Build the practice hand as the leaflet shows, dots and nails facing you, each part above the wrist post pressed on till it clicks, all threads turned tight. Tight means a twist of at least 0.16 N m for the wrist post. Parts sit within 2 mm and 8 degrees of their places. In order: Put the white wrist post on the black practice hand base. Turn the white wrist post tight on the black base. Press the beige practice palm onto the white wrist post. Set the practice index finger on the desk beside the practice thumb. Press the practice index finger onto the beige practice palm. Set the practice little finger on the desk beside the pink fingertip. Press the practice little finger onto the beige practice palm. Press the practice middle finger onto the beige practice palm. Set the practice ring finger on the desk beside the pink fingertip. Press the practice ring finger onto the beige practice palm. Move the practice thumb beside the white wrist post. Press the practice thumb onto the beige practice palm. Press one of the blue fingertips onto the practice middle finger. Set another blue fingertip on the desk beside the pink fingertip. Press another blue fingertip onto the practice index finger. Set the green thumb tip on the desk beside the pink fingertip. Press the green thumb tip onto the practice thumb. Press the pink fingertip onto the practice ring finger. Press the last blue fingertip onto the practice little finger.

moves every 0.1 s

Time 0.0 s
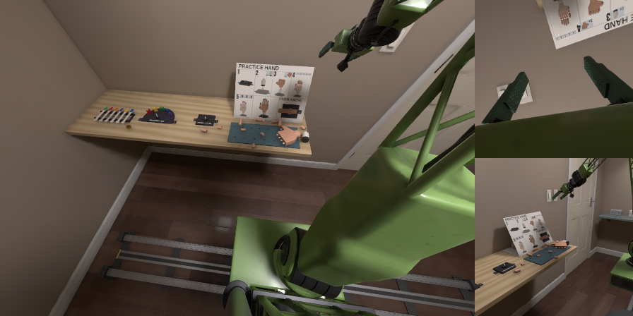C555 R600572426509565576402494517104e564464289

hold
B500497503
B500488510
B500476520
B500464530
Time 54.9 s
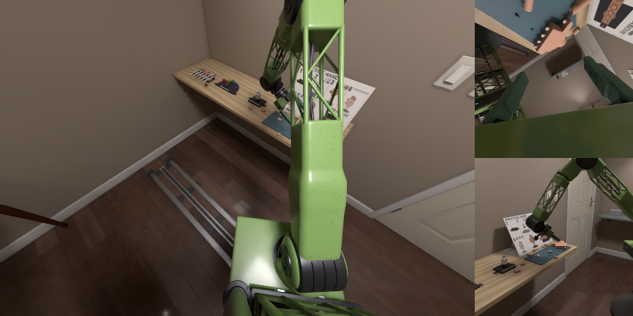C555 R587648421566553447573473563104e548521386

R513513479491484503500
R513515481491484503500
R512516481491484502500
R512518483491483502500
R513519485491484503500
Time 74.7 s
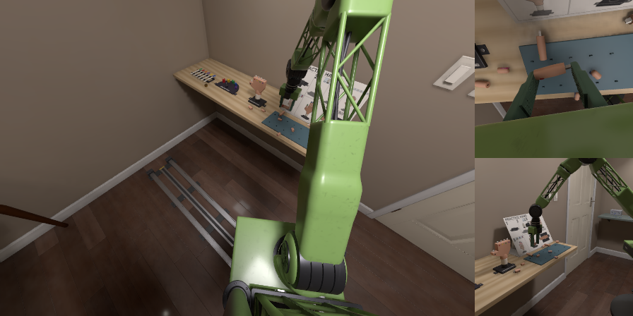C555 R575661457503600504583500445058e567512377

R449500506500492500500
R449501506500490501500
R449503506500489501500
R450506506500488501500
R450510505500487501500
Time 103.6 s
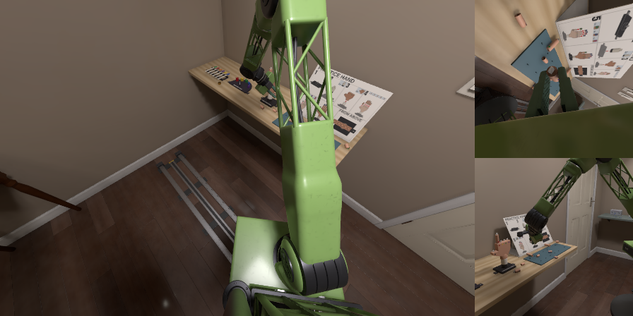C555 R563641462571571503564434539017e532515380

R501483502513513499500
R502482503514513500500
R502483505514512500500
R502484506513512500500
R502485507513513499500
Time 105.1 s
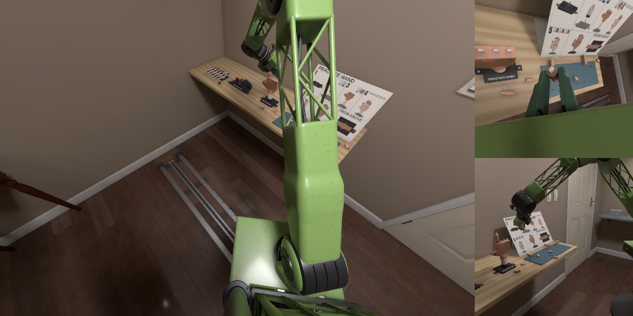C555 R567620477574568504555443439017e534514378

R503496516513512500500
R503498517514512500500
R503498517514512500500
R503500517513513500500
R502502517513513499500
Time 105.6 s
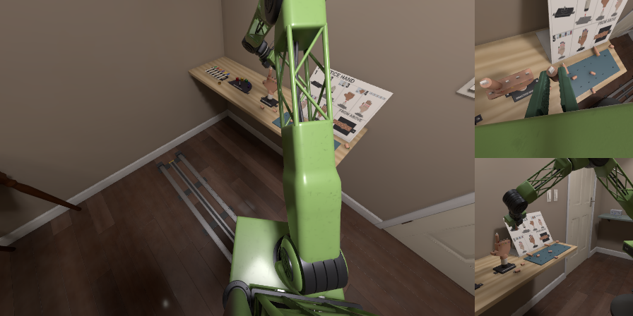C555 R568619486574567503537462415017e535520384

R502503517514512499500
R502506517514512500500
R503507516513513500500
R502510515513513499500
R501512514513513499500
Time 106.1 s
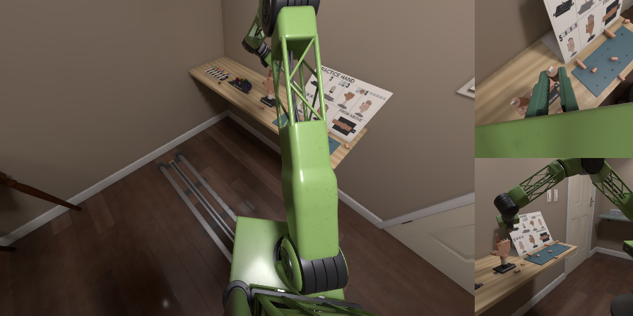C555 R569623495575566501514485402017e535529391

R501513511512512499500
R501515508510512499500
R500513505508509499500
R500510502506506500500
R500504500503504500500
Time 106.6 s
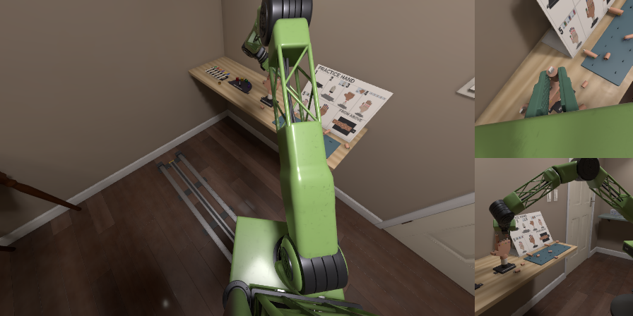C555 R570629498576565498497501400017e534536397

hold
hold
hold
hold
R500503500
R500505500
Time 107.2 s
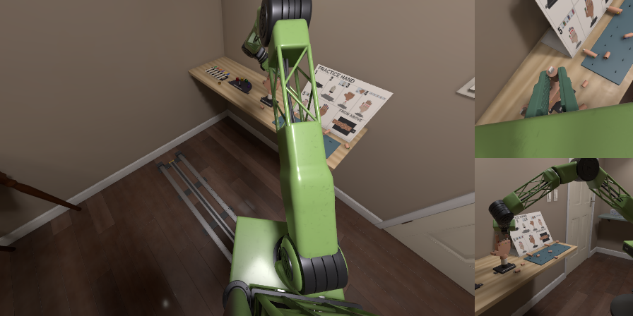C555 R570630498576565497496501400017e534537397

R500506500
R500505500
R500505500
R500505500
R500505500
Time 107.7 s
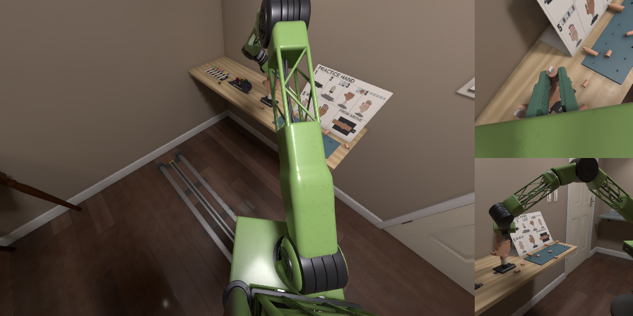C555 R570633498576565497496501400017e534538398

R500505500
R500505500
R500504500
R500506500
R500508500500500501500
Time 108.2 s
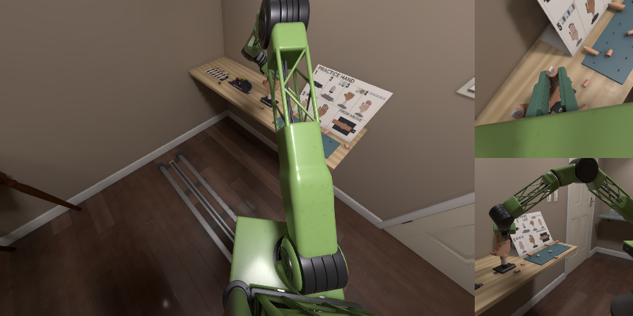C555 R569634498577564498496501400017e534539399

R500510500
R500500501500500500500
hold
R500500500500500501500
R500500500
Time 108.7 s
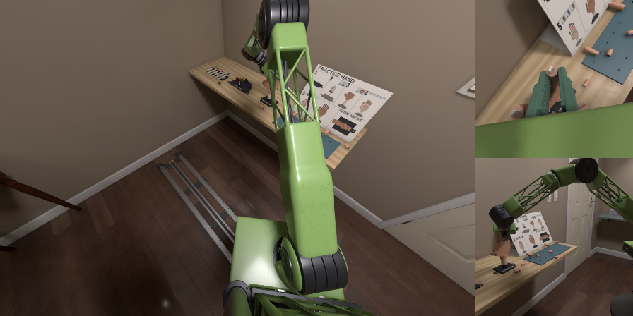C555 R569634498576564498496501400017e534539399

hold
hold
R500500500500500501510
R500501500500500501509
hold
hold
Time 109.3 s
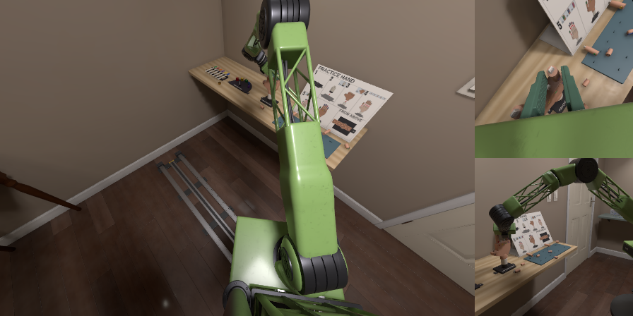C555 R570634498576565498496501400026e534539398

R499498500
R496494500
R491489500
R487483500500499501500
R487477498499497504504
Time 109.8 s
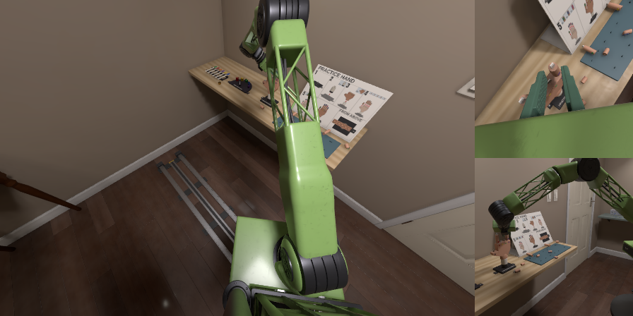C555 R565629498575566498497500400026e533537397

R495470490496493508500
R506469481494491511500
R520479473492491512500
R530491469490492513500
R535500467490493513500
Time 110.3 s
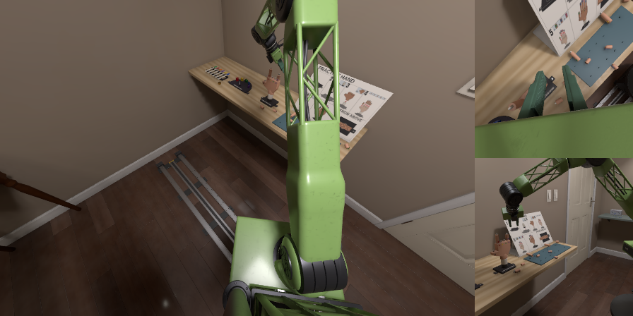C555 R574618485560580499514488402030e542519384

R535504466491493513500
R535510467492492513500
R535513468492493512500
R534515468493493512500
R532517470494493512500
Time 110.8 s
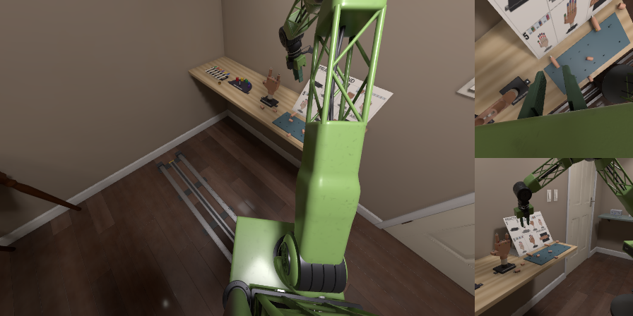C555 R593625467541591494532479407030e559508374

R529516473496495511500
R522514479497496509500
R512508488
hold
hold
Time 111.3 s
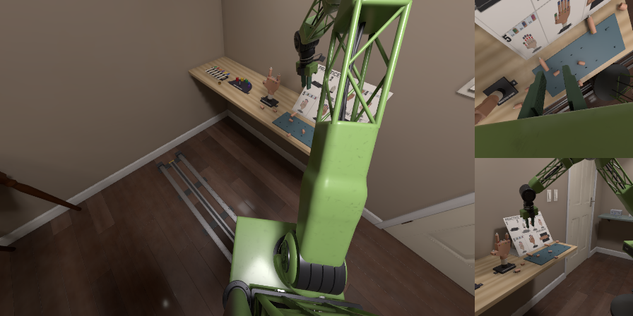C555 R600629460532595492538480410030e568505370

hold
B500500498
B500500489
B500500475
B500500468
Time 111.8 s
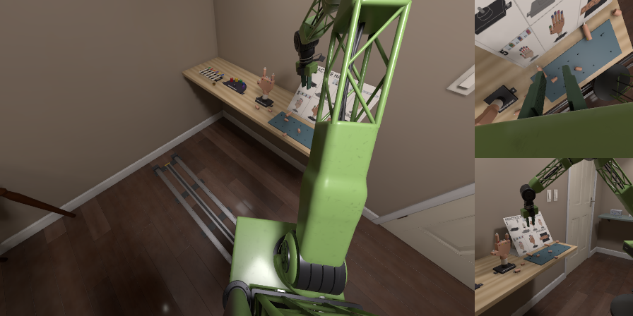C555 R600629460532594492538480410030e566505370

R501500500500500501500 B500500475
R499500500
hold
hold
hold
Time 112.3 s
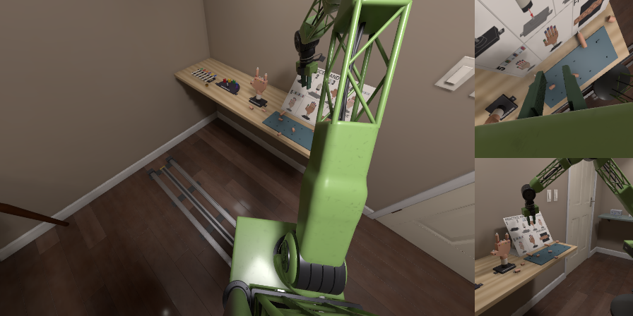C555 R600629460531595492538480410030e568505370

hold
hold
R500493500501499501500
R500485499503498502500
R504476495504496503500
R510473490504496504500
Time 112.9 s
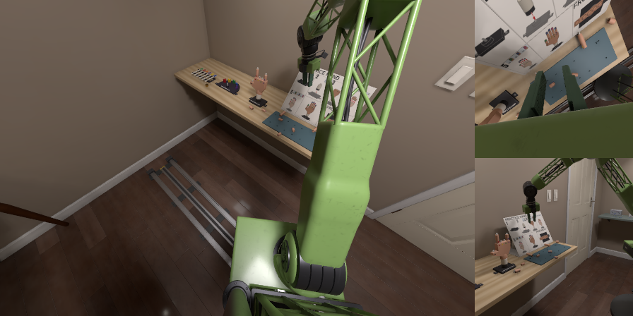C555 R601624459529596497542484411030e569501365

R521482479503497506500
R530495470502497507500
R534512468500497507500
R531526470498497507500
R527537475497496507500
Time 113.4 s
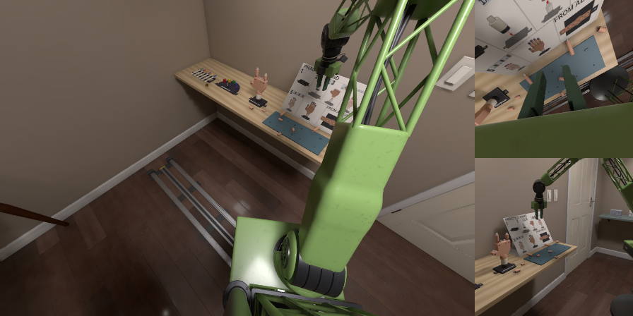C555 R615625445517599500549491413030e580495355

R523541478497496508500
R519545481498496508500
R516549484498495507500
R513550487498495506500
R510551489499495506500
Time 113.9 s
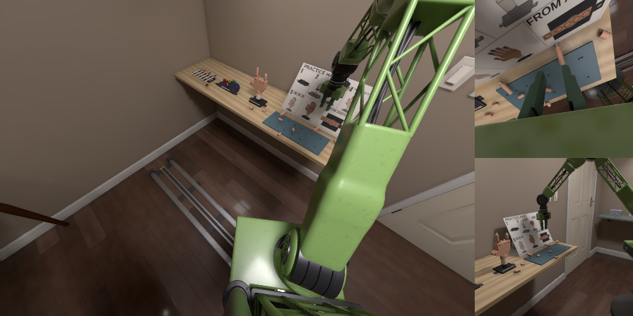C555 R625650435504600497557495418030e594504362

R508549491499495506500
R505545494500495506500
R503537496500496504500
R501526498500497502500
R499514500
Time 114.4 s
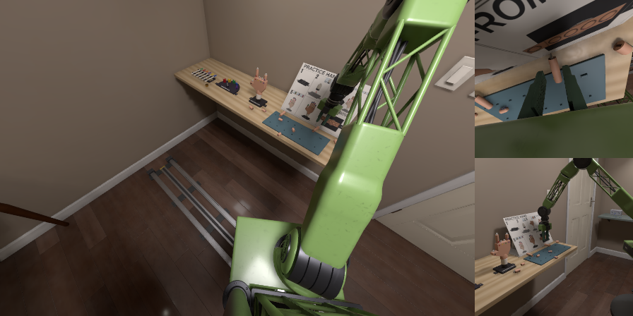C555 R628672432495600496564500423030e603516371

R500504500500500501500
hold
hold
R500510500
R500520500
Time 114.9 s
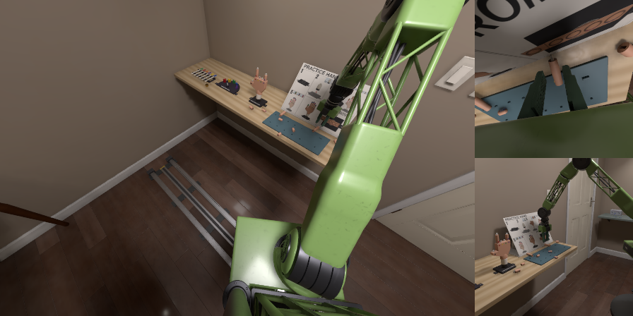C555 R628674432495600496564500423030e604517373

R499523500
R499517499
R499510499
R500507500
hold
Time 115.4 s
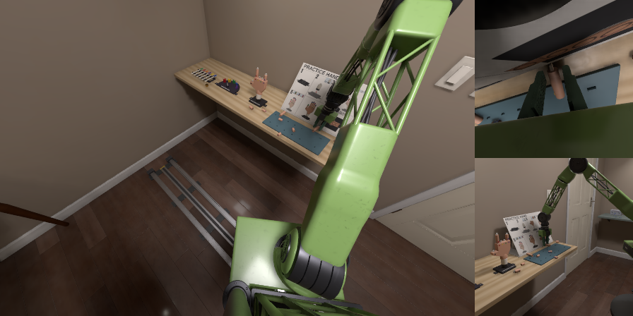C555 R628682432495600496564500423030e606523376

hold
R500500500500500500470
hold
hold
hold
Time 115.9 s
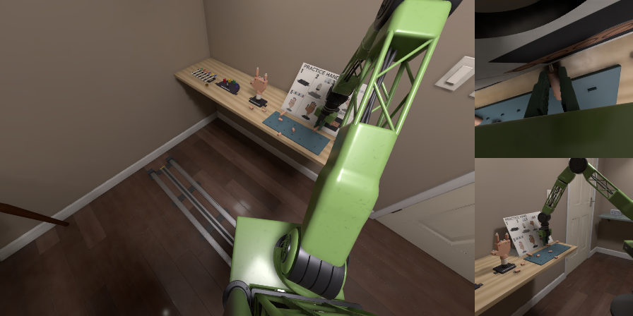C555 R628683432495600496564500423018e606523377

hold
hold
hold
hold
R500494500
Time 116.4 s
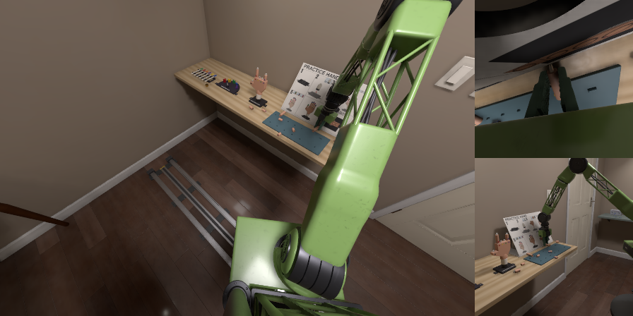C555 R628682432495600496564500423017e606523377

R500487500
R499480500502499498500
R499476502504497496500
R496471505507494494500
R492468508510492493500
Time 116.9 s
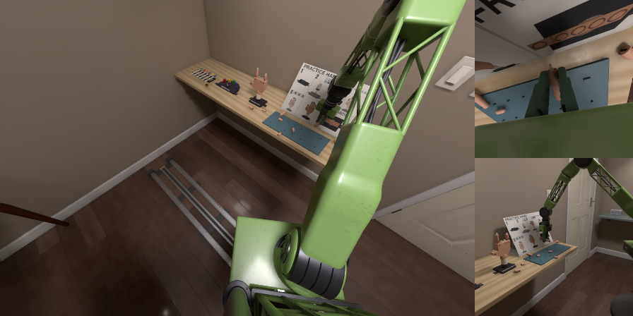C555 R626670433501600504569502427017e601514370

R488468511511491492500
R485469513512491492500
R483472515512490493500
R482472516512490493500
R480474518512490493500
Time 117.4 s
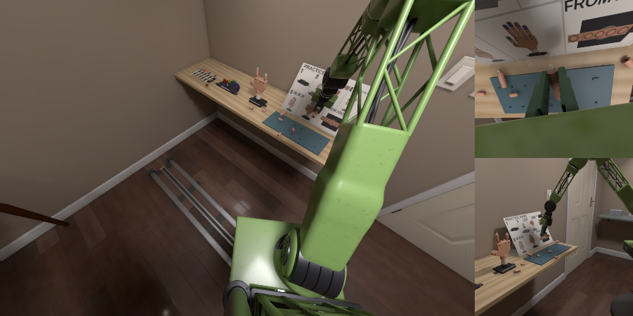C555 R618654441512596527581506442017e589501360

R478475519512490494500
R478475519512489495500
R477476520512489495500
R476477520512489496500
R473478521513489496500
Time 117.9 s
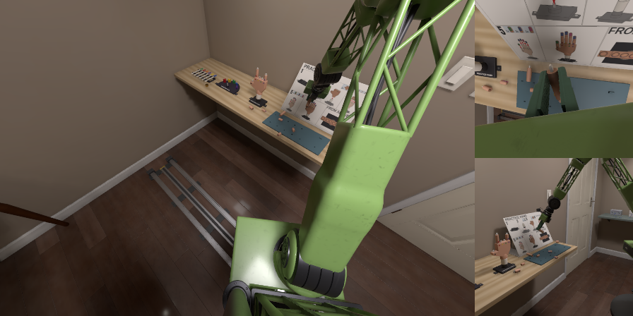C555 R605640452513586550592508461017e580494354

R473477523514488497500
R471477524514487497500
R469478524514487497500
R469479524514487498500
R469480525514487499500
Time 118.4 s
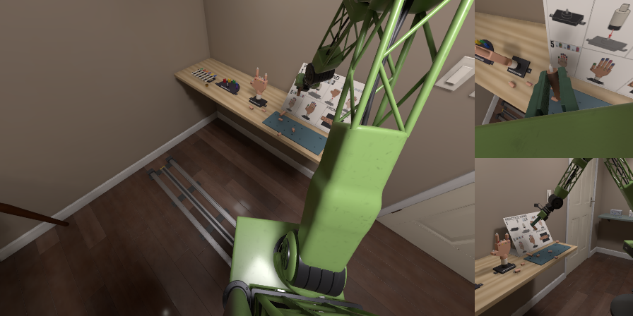C555 R589628465503569572599510487017e573492352

R469481525514487500500
R468481525514487500500
R468482526514487500500
R467483526513487501500
R467484526513486501500
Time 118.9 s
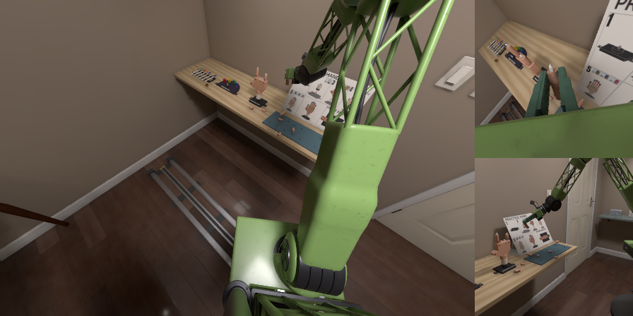C555 R571618479484550585599510513017e570494356

R467484526514486502500
R467487526513486502500
R467489526513486503500
R467490525513486503500
R467493527513486503500
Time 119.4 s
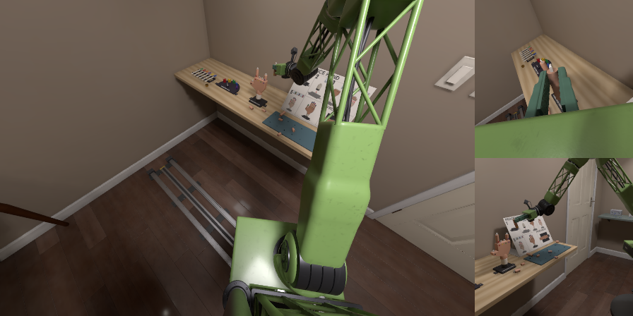C555 R553611493459528587591507540017e569502366

R467494526513486503500
R468499526512485504500
R469505526511485504500
R472513525510486504500
R478520522509487505500
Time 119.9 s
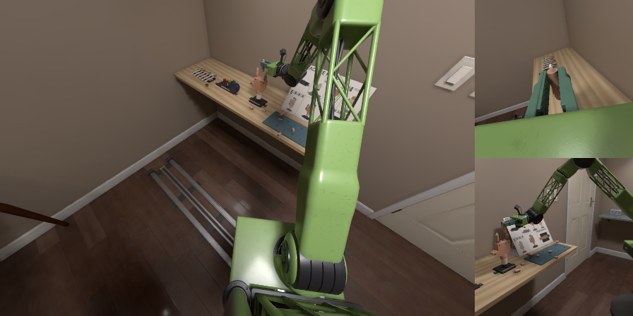C555 R536613507436507577577502564017e568518383

R489523517507490504500
R497521510505493503500
R501512504503496502500
hold
hold
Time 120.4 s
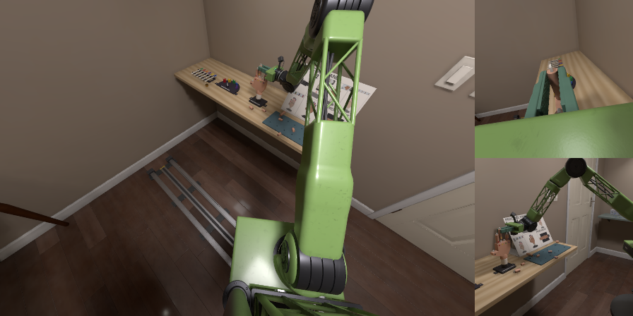C555 R534620510429500571571501571017e570531393

hold
hold
R499502500
R499505499500499500500
R500506499
R501505500
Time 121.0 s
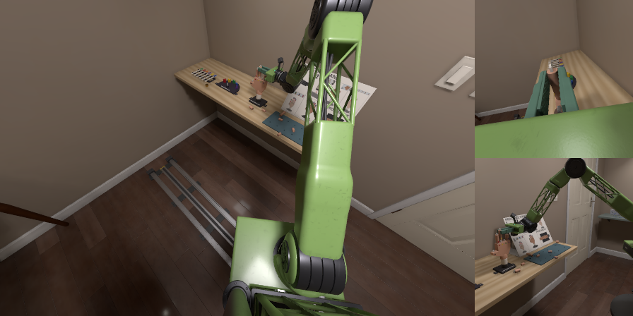C555 R534622510429500570570501571017e570532394

R500504500
R499505500
R500505500
R500505501
R500505500
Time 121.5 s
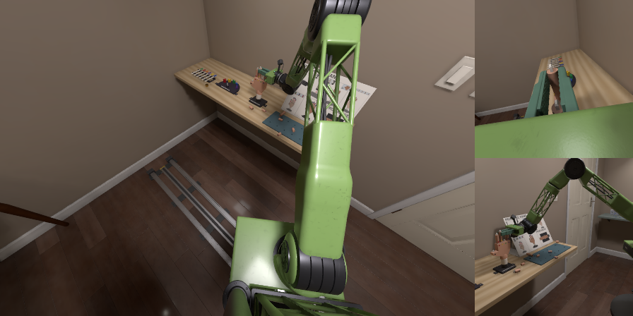C555 R534625510429500570570501571017e570534395

R499505500
R499505500
R499507500
R499509501
R499511501
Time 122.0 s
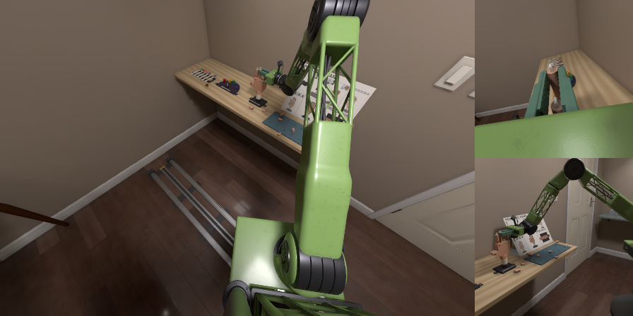C555 R534625510429499570570500571017e571535396

R500501501
hold
R499501500
hold
hold
hold
